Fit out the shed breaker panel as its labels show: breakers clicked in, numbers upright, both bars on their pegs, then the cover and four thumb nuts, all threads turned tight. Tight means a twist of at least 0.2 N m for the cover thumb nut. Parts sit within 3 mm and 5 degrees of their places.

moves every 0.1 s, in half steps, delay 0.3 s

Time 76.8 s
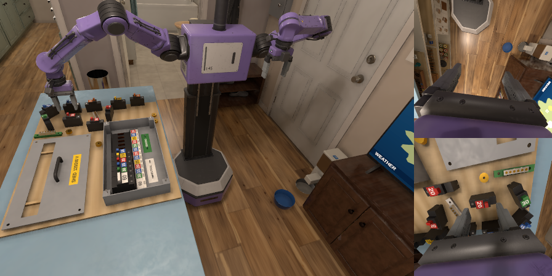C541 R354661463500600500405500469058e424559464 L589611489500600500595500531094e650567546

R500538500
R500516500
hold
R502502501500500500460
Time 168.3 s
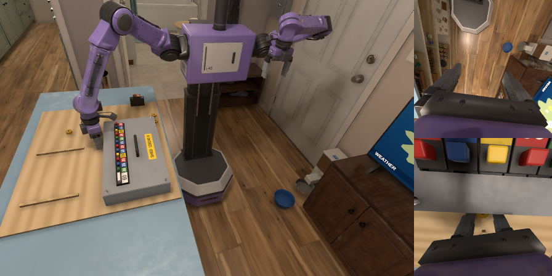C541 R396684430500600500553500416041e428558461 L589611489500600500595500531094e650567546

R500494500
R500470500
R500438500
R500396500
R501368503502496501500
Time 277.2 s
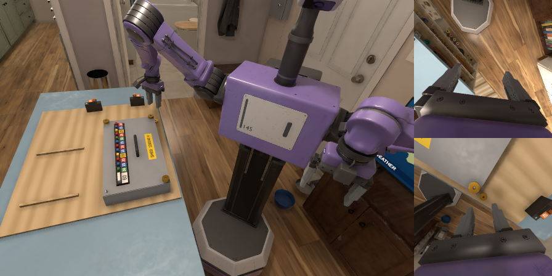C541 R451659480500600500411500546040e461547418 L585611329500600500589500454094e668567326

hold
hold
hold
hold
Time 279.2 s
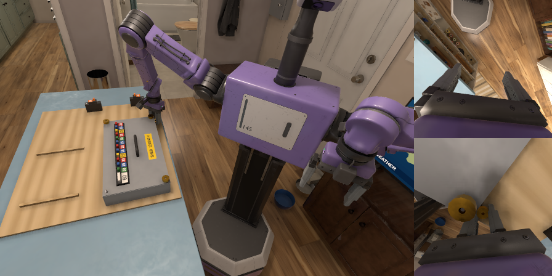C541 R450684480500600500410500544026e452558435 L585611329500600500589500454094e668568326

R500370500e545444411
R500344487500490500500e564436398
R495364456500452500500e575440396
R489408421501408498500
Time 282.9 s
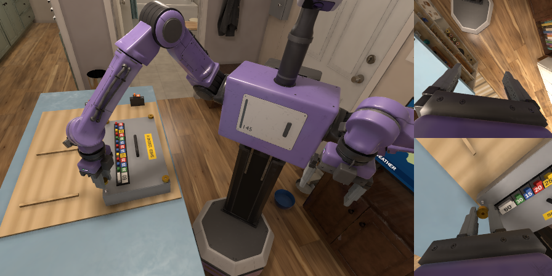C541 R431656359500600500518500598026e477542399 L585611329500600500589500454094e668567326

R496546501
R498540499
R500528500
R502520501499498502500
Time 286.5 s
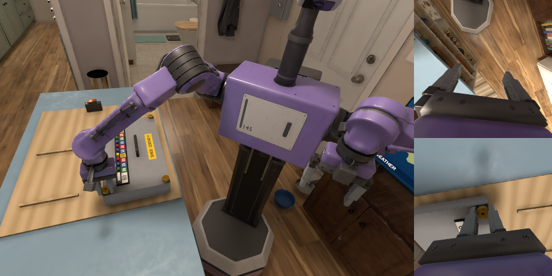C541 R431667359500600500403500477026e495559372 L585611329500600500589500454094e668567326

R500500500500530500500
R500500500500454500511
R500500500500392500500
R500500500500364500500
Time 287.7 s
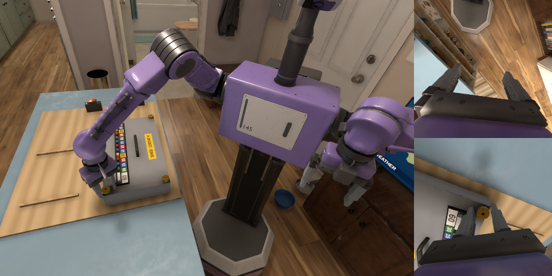C541 R431667359500600500445500416037e487553379 L585611329500600500589500454094e668567326

R500500500500354500500
R499500502500354500500
R500500500500354500500
R500500500500352500500
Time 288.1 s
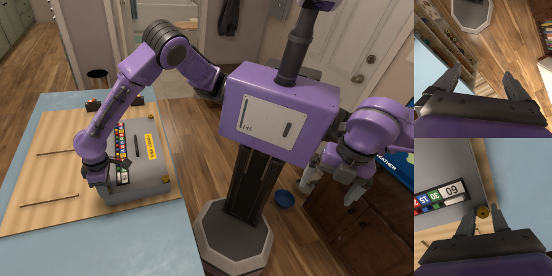C541 R431667359500600500532500405037e481550386 L585611329500600500589500454094e668568326

R500500500500352500500
R500500500500354500500
R500500500500354500500
R500500500500354500500
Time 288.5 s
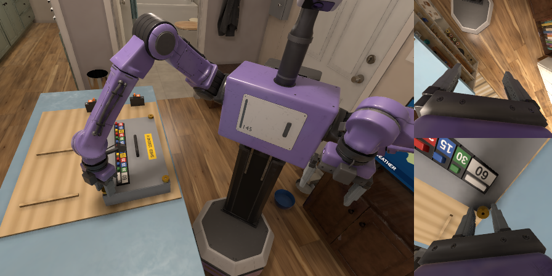C541 R431667359500600500594500465037e474548394 L585611329500600500589500454094e668568326

R499500502499352502500
R500500500499352502500e461514551
R500500500500354500500
R500500500500362500500
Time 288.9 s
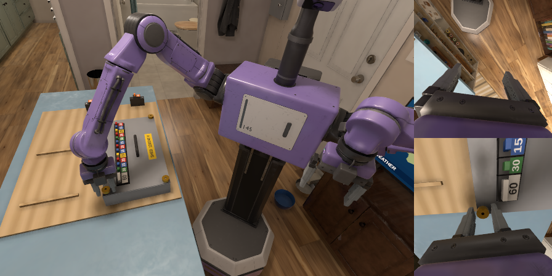C541 R431667359501600500586499551037e466549403 L585611329500600500589500454094e668568326

R500498500500404500500
R500500500500450500500
hold
hold
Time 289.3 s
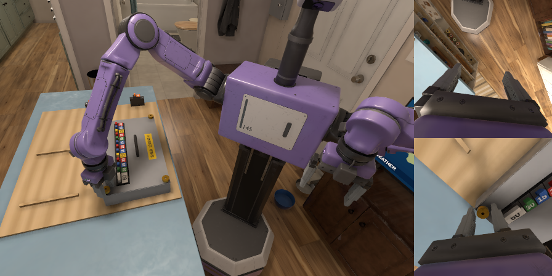C541 R431667359500600500516500599037e459553412 L585611329500600500589500454094e668568326

hold
R500500500500552500463
R499500502500602500500
R499500502500640500500
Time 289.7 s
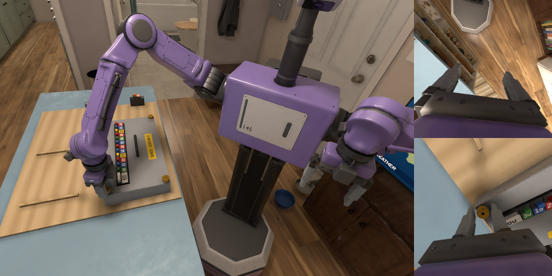C541 R431667359500600500503500600037e457554414 L585611329500600500589500454094e668568326

R499500502500646500500
R499500502500648500500
R499500502500648500500
R499500502502648501500
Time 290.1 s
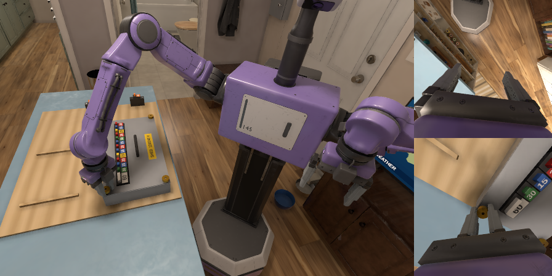C541 R431667359500600500558500582024e461551409 L585611329500600500589500454094e668567326

R499500502502648501500
R499500502502648501500
R499500502502648501500
R499500502502646501500
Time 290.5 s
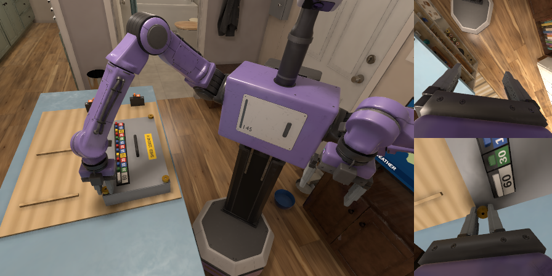C541 R431667359500600500600500506024e468549400 L585611329500600500589500454094e668567326

R499500502500646500500
R499500502500648500500
R499500502501648498500
R500500500501648498500
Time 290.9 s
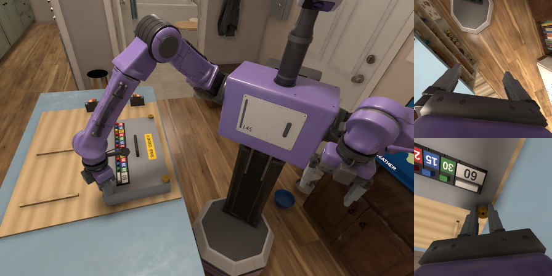C541 R431667359500600500567500425024e476549391 L585611329500600500589500454094e668568326

R500500500500646500500e541520456
R500500500500648500500
R500500500500648500500
R500500500500648500500
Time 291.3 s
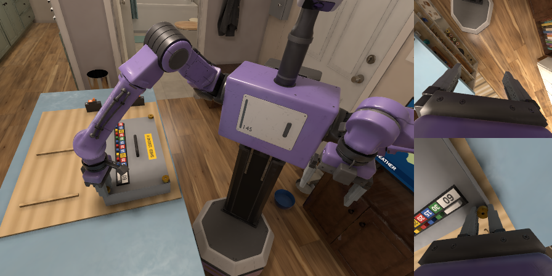C541 R431667359500600500483500401024e483551384 L585611329500600500589500454094e668568326

R500500500500648500500
R500500500500648500500
R500500500500644500500e527522473
R500500500500630500500
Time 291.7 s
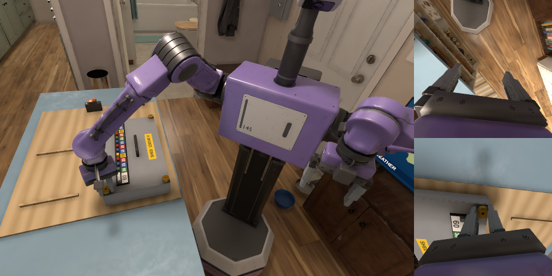C541 R431667359500600500412500452024e489554377 L585611329500600500589500454094e668568326

R500500500500602500500
R500500500500530500500
R500500500500454500513
R500500500500392500500e485488514
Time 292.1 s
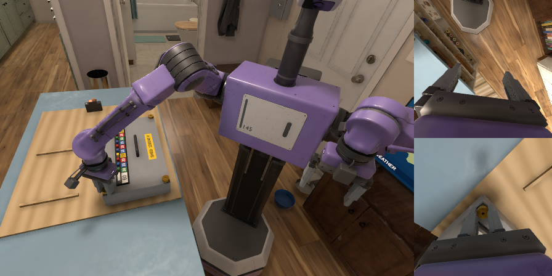C541 R431667359500600500406500534024e494558373 L585611329500600500589500454094e668567326

R500500500500364500500
R499500502500354500500
R499498502500352500500
R500498500500352500500e473480525
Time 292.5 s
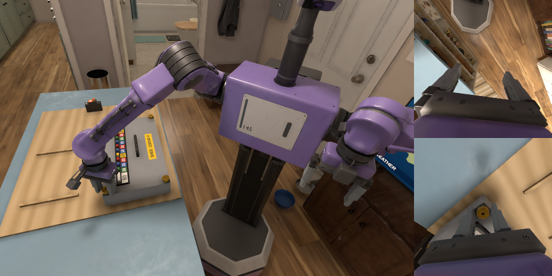C541 R431667359500600500400500508037e493557374 L585611329500600500589500454094e668567326

R500500500500352500500
R500500500500352500500
R500500500500354500500
R500498500500354500500
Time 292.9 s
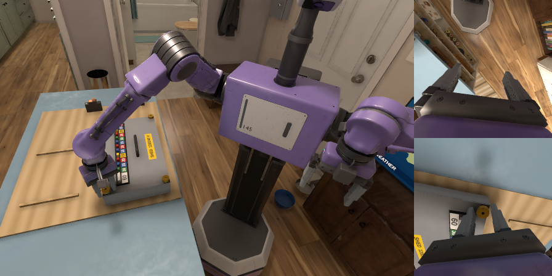C541 R431667359500600500432500427037e488554378 L585611329500600500589500454094e668568326

R500500500500354500500
R500500500499352502500
R500500500499352502500
R500498500500352500500
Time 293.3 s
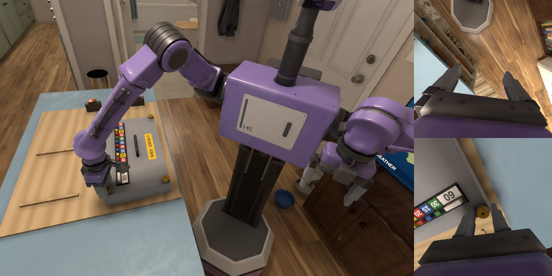C541 R431667359500600500514500401037e483551384 L585611329500600500589500454094e668567326

R500500500500354500500e461496542
R500500500500354500500
R500500500500354500500
R499500502500352500500
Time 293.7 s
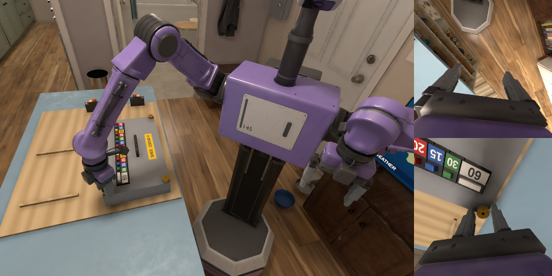C541 R431667359500600500586500450037e475549392 L585611329500600500589500454094e668567326

R500500500500352500500
R501500503500352500500
R500500500499354502500
R500500500499354502500
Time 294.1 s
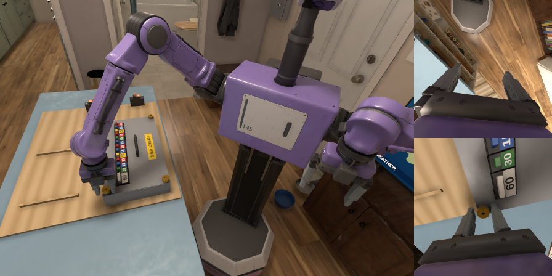C541 R431667359500600500593500536037e468549400 L585611329500600500589500454094e668567326

R500500500499362502500
R500500500500402500500
hold
hold
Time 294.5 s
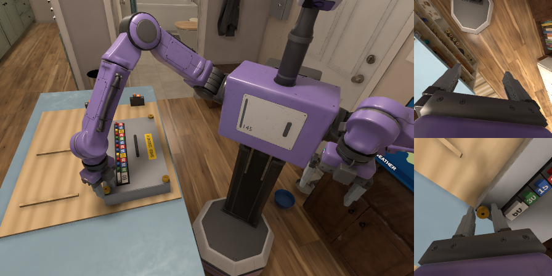C541 R431667359500600500530500595037e460551409 L585611329500600500589500454094e668567326

hold
hold
R502500501500550500463
R500500500500600500500
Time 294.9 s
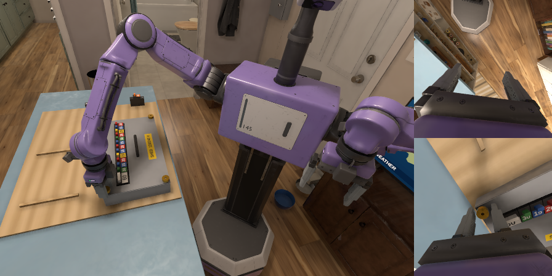C541 R431667359500600500498500600037e457554414 L585611329500600500589500454094e668567326

R500500500500638500500
R500500500500648500500
R500500500500648500500
R500500500500648500500
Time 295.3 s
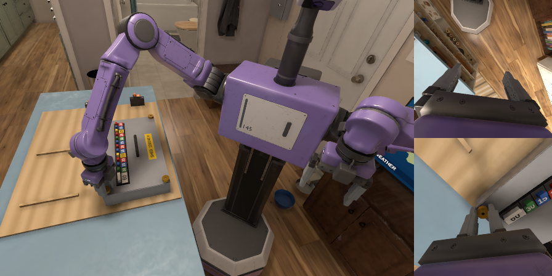C541 R431667359500600500533500594026e459552411 L585611329500600500589500454094e668567326

R500500500500648500500
R500500500500648500500
R500500500500648500500
R500500500501646498500
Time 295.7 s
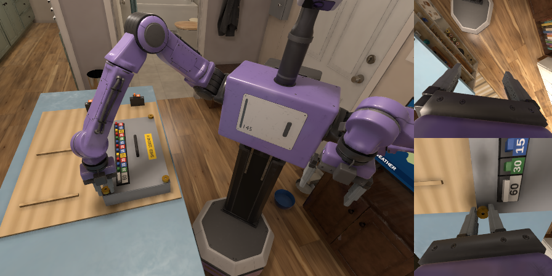C541 R431667359500600500595500533026e466549402 L585611329500600500589500454094e668567326

R500500500501646498500
R500500500501646498500
R500500500500648500500
R500500500500648500500e545516451
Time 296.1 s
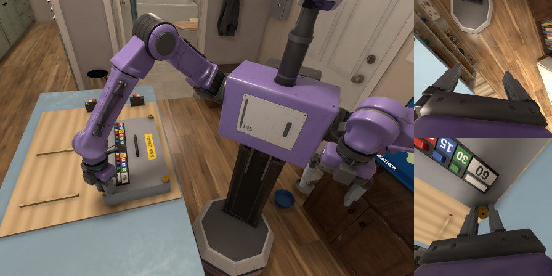C541 R431667359500600500584500446026e474548393 L585611329500600500589500454094e668567326

R500500500500648500500
R500500500500648500500
R500500500500648500500
R500500500500648500500
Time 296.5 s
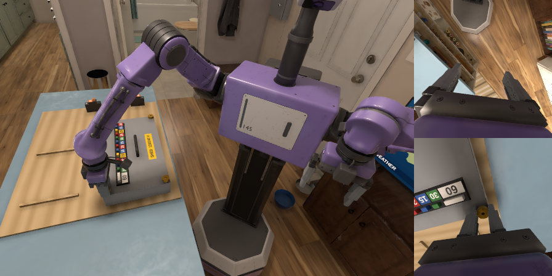C541 R431667359500600500511500401026e481550385 L585611329500600500589500454094e668567326

R500500500500648500500
R500500500501648498500
R500500500501648498500e531526470
R500500500501644498500
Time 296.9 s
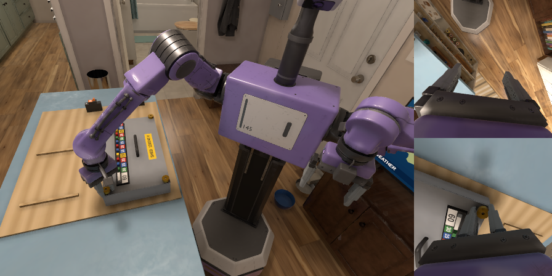C541 R431667359500600499429500430026e488553379 L585611329500600500589500454094e668567326

R500500500501630498500
R500500500502602501500
R500500500502530501500
R500500500500454500511
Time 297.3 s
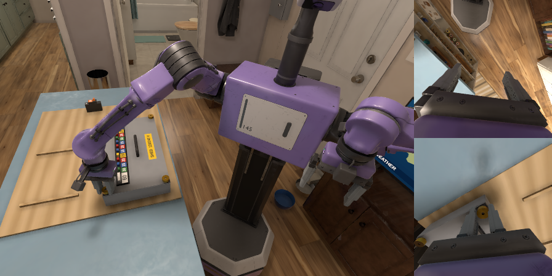C541 R431667359500600499401500511026e493557374 L585611329500600500589500454094e668567326

R500500500500392500500e486488512
R500500500500364500500
R499500502502354501500
R499500502500352500500
